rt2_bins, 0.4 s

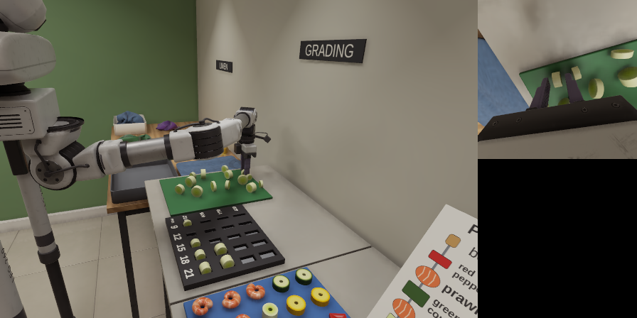R 828 204 38, 0 0 -100, -4 -100 0, 31. Base. Camera 408 -770 492, 35 87 -36, 93 -36 3

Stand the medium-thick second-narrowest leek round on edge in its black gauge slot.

0 129 128 127 128 128 128 234 128 128 128
